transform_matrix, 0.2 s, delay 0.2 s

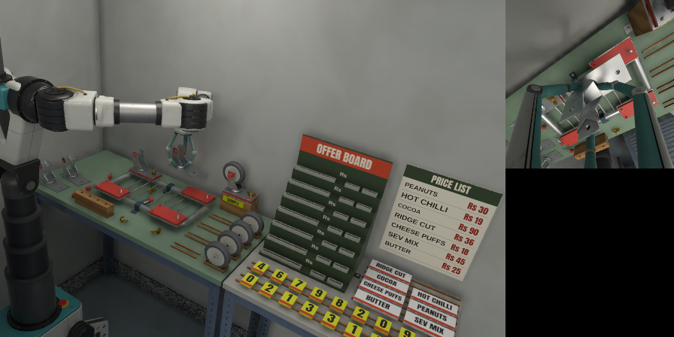R 561 -267 159, -1 0 -100, -89 -46 1, 37, tips 0 -24 197, 19 13 198, -22 15 198. Base. Camera -736 -1220 981, 81 38 -45, 49 -86 13
matrix: 0.459 -0.888 -0.007 0.561 -0.888 -0.459 0.002 -0.267 -0.005 0.006 -1.000 0.159; gripper: 0.037; thumb: 0.000 -0.024 0.197; index: 0.019 0.013 0.198; middle: -0.022 0.015 0.198
base: 0.000 0.000 0.000

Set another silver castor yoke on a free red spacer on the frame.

matrix: 0.452 -0.892 -0.012 0.559 -0.892 -0.452 -0.005 -0.341 -0.001 0.013 -1.000 0.111; gripper: 0.033; thumb: 0.000 0.011 0.183; index: -0.026 -0.011 0.174; middle: 0.023 -0.017 0.173
